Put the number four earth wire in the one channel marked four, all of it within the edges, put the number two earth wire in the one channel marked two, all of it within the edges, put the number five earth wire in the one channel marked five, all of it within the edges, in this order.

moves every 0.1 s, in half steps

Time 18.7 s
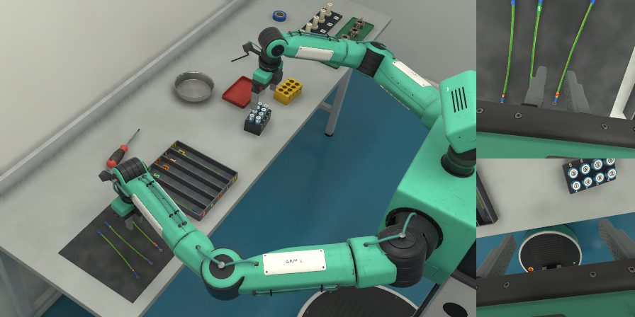C546 R545792591500600499554500584110e632761616 L452829485501600500566500575024e516776418

L479502461
L490500481
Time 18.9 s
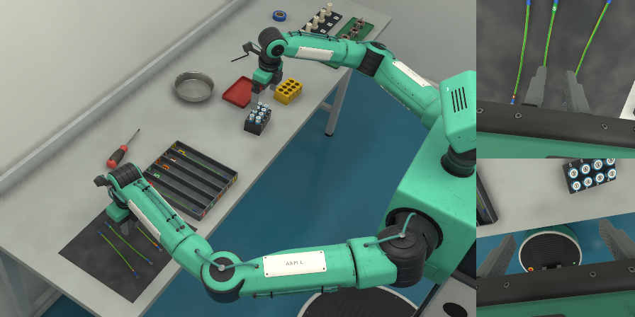C546 R545792591500600499554500584110e631761616 L450829482501600500566500575024e517776416

L498498492
hold
hold
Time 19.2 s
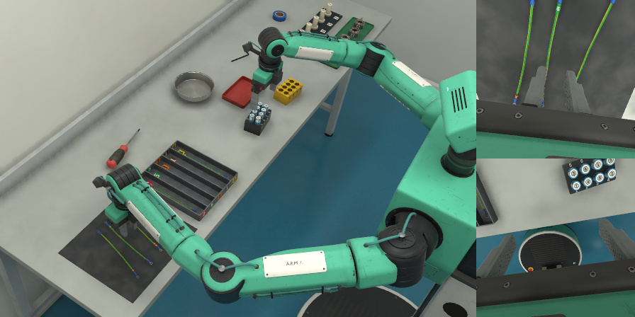C546 R545792591500600499554500584110e631761616 L450829482500600500566500575024e517776416

L496520493
L492542484
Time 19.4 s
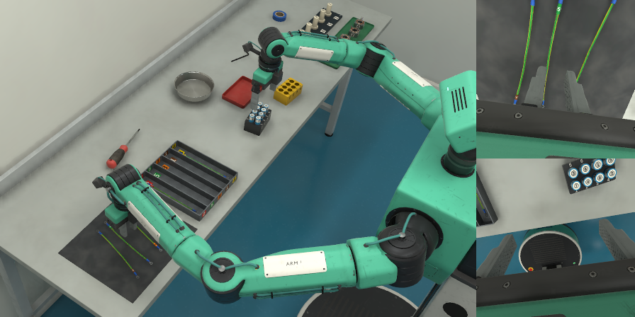C546 R545792591500600499554500584110e631761616 L449831481500600500566500575024e517776416

L493548488
L499542494e503512510
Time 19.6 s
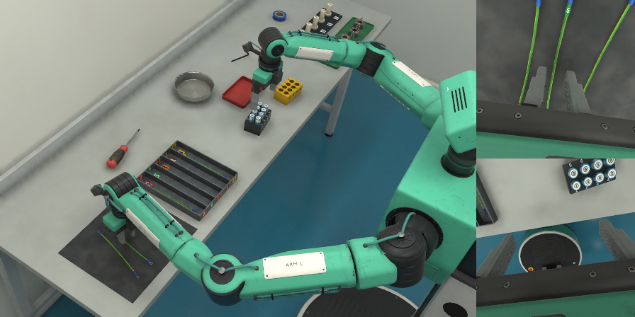C546 R545792591500600499554500584110e631761616 L448837479500600500566500575024e517779416

L502528499
L502516499
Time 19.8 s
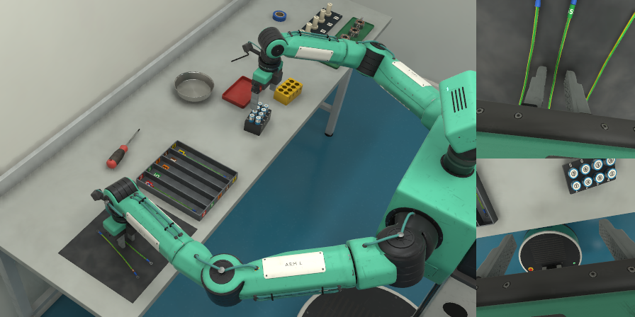C546 R545792591500600499554500584110e631761616 L448841479500600500566500575024e517779417

L503508501
hold
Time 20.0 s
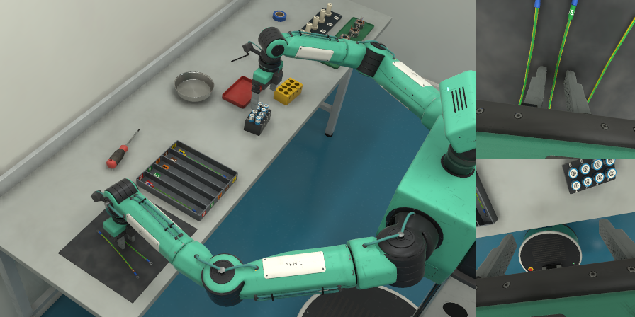C546 R545792591500600499554500584110e632761616 L448842479500600500566500575024e517780417

hold
L503500501500500500476
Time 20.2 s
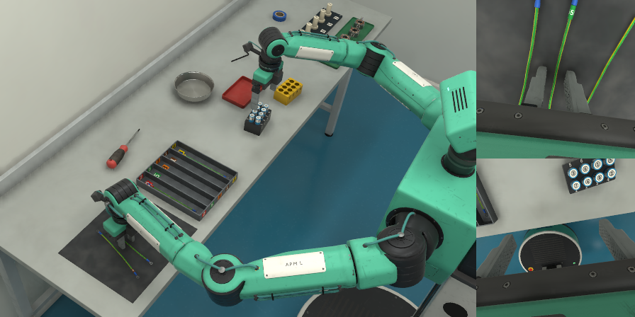C546 R545792591500600499554500584110e631761616 L448842479500600500566500575024e517780417

hold
hold
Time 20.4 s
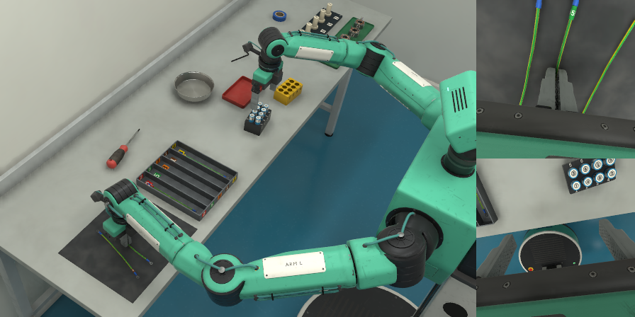C546 R545792591500600499554500584110e631761616 L448842479500600500566500575001e517780417

hold
hold
hold
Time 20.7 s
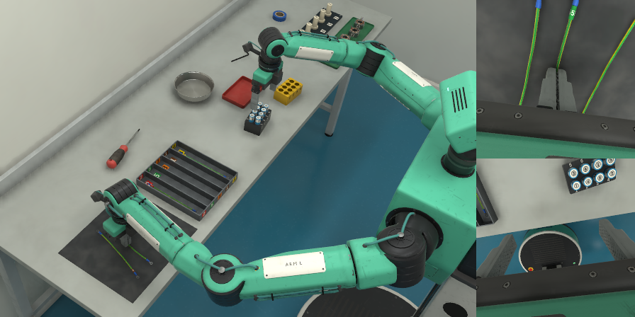C546 R545792591500600499554500584110e631761616 L448842479500600500566500575001e517780417

L505474502
L505446502
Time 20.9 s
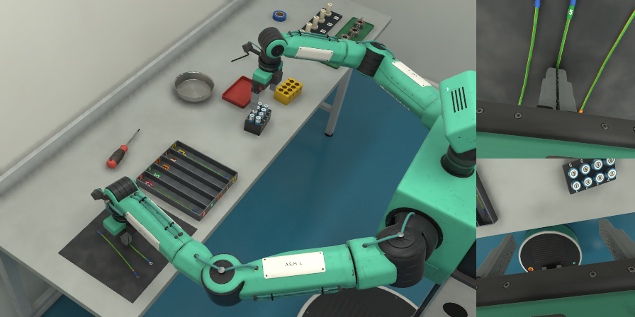C546 R545792591500600499554500584110e631761616 L448838479500600500566500575001e517779417

L506418503
L512408514
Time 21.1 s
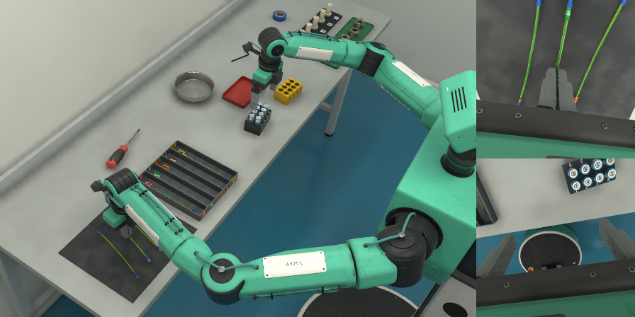C546 R545792591500600499554500584110e632761616 L449829480500600500566500575001e517776416

L530426543500498500500
L549458571500496500500e496486534
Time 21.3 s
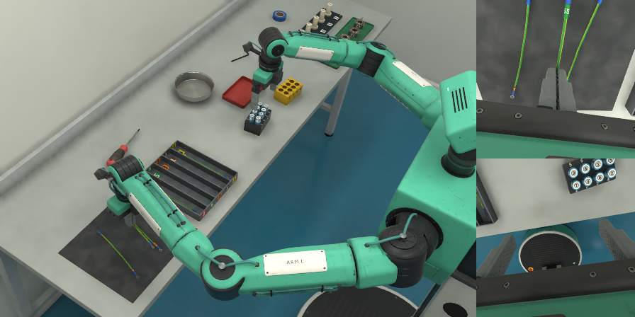C546 R545792590500600499554500584110e632761616 L452822486500600500565500576001e516773417

L557482585500492500500
L560496586500490500500
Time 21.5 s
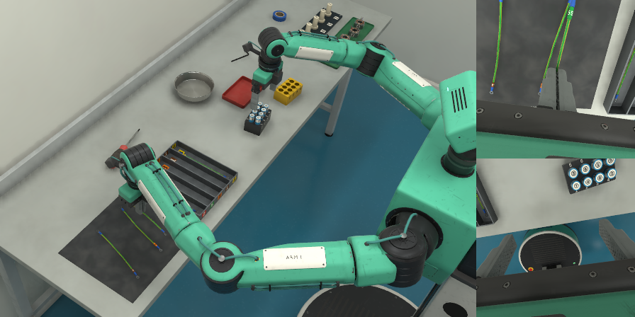C546 R545792591500600499554500584110e631761616 L459821496500600500562500578001e516772421

L560502588500490500500
L560502588500492500500
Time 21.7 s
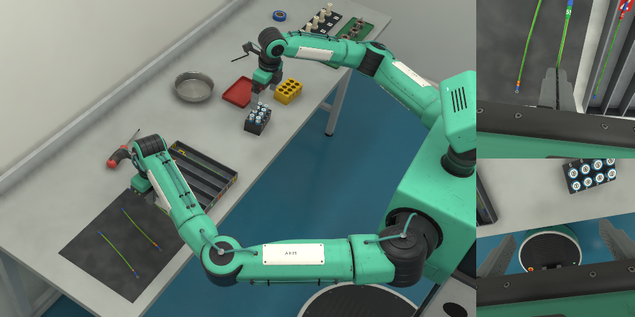C546 R545792591500600499554500584110e631761616 L465822506500600500559500580001e516774426

L560502588500492500500e504504563
L560502588500492500500e506502567
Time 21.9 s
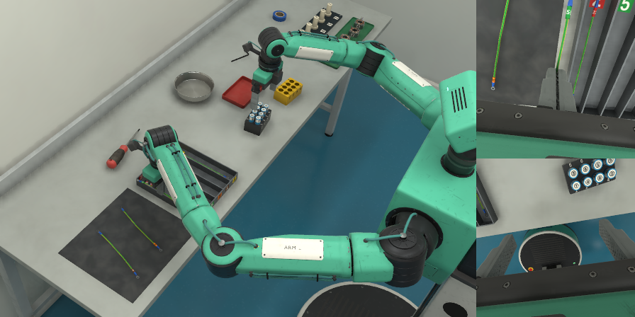C546 R545792591500600499554500584110e631761616 L471822515500600500557501582001e516774432

L556502584500492500500e509502568
L552502576502494499500
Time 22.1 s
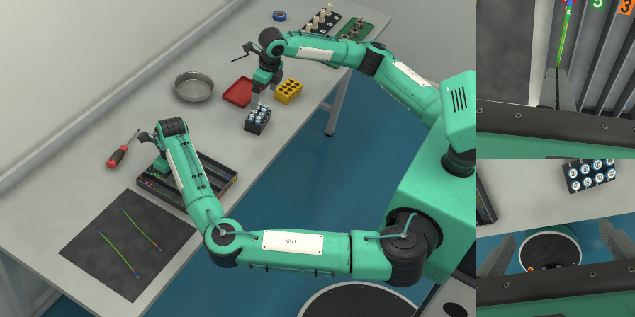C546 R545792591500600499554500584110e631761616 L477823525500600500554501584001e517775439

L542500562502496499500
L530500543
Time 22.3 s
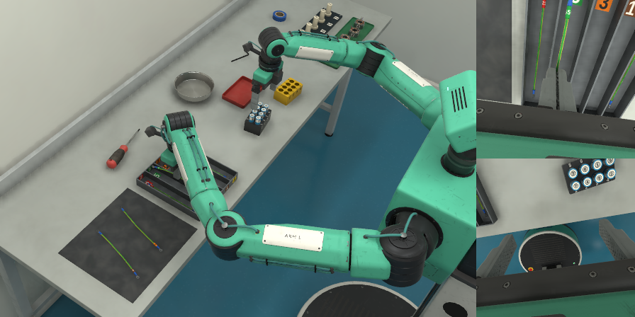C546 R545792591500600499554500584110e631761616 L481823531500600500553500585001e518775444

L517500523
hold
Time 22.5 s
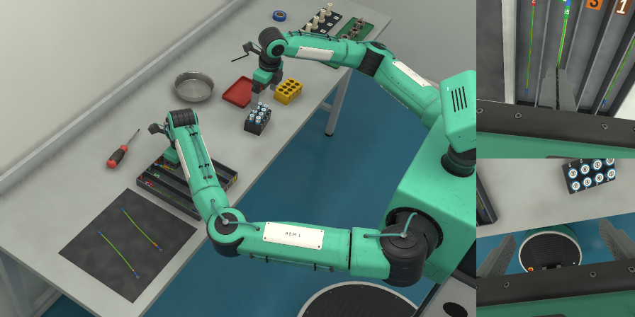C546 R545792591500600499554500584110e631761616 L483823533500600500553500585001e519775447

hold
hold
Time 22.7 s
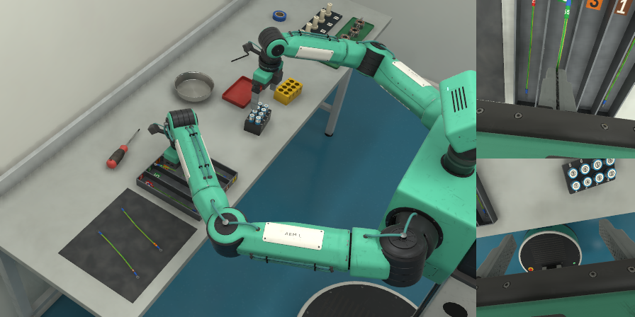C546 R545792591500600499554500584110e632761616 L483823533500600500553500585001e519775447

hold
hold
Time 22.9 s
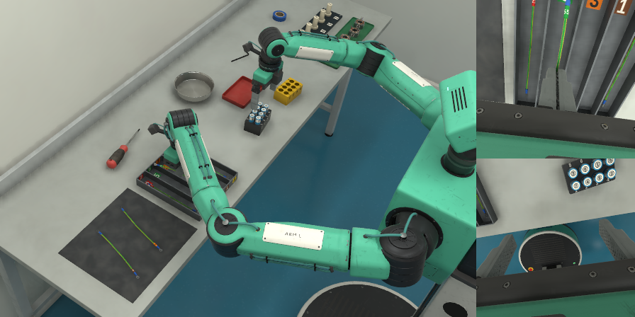C546 R545792591500600499554500584110e632761616 L483823533500600500553500585001e519775447

hold
hold
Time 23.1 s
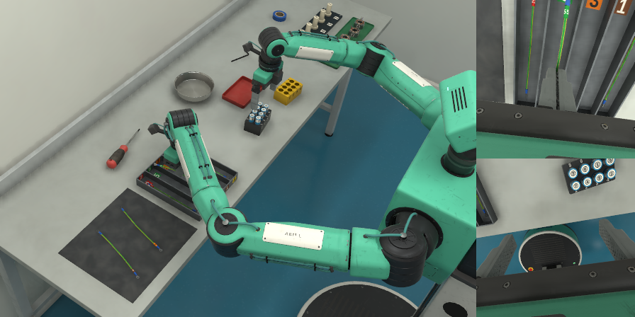C546 R545792591500600499554500584110e632761616 L483823533500600500553500585001e519775447

hold
L504498498
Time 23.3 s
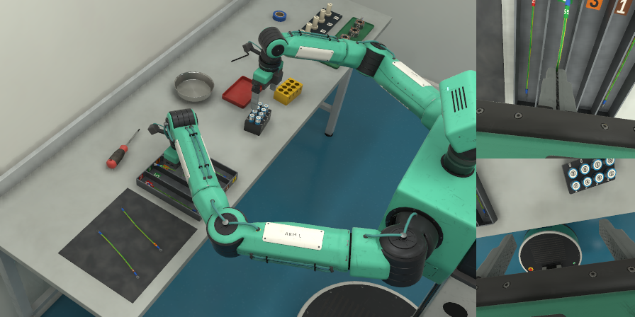C546 R545792591500600499554500584110e632761616 L483823533500600500553500585001e519775447

L502508499
L499528498
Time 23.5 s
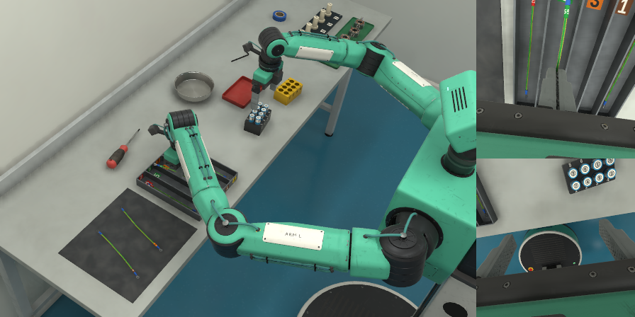C546 R545792591500600499554500584110e632761616 L483825533500600500553500585001e519776447

L496544497
L499552498
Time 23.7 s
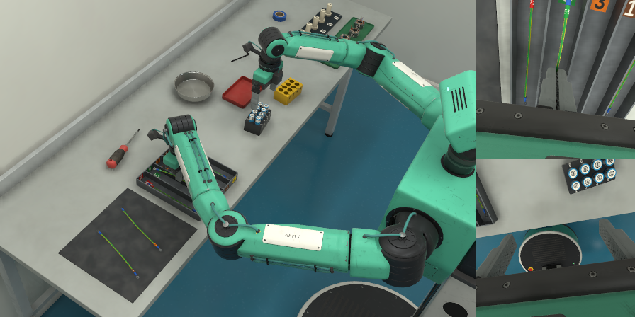C546 R545792591500600499554500584110e631761616 L482830533500600500553500584001e520778447

L502548499
L502540499
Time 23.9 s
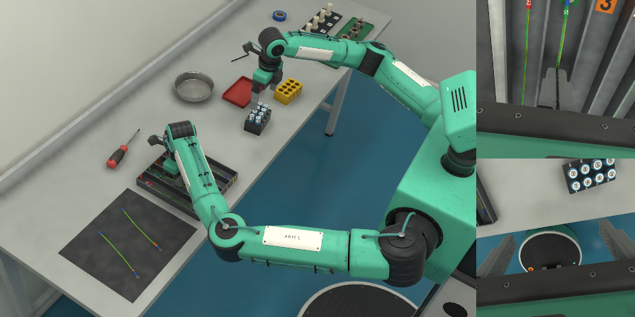C546 R545792591500600499554500584110e631761616 L482836533500600500553500585001e520781447

L502530499
L502520499
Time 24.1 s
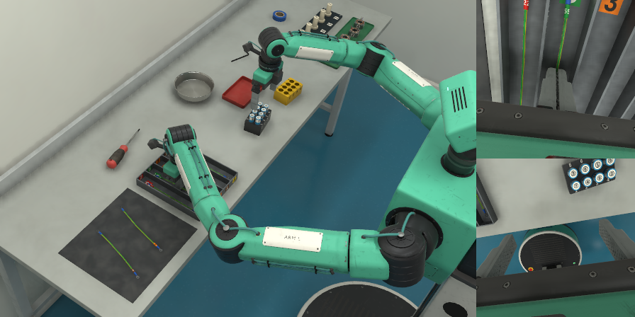C546 R545792591500600499554500584110e631761616 L482839533500600500553500585001e521783448

L502510499500500500510
L502502499500500500508
